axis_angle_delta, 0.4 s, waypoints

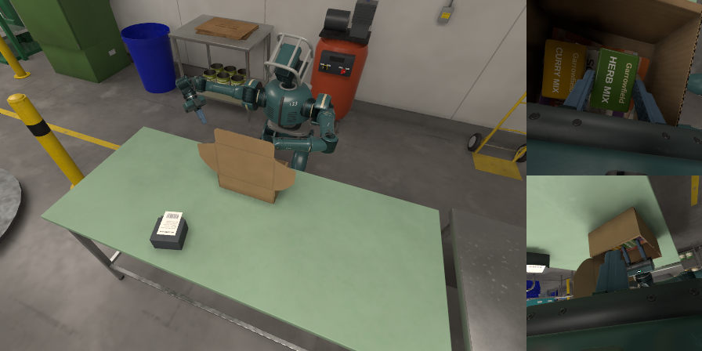R 414 -334 1043, 28 59 -76, -90 43 0, 0. L 497 -61 896, -1 -48 -88, -100 2 0, 54. Base. Camera 1365 326 1857, -64 -22 -74, -35 94 2

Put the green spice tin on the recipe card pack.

right position: 0.0 0.0 0.0; gripper: 0.0
left position: 0.0 0.0 -0.6; gripper: 4.5
base: 0.0 0.0 0.0
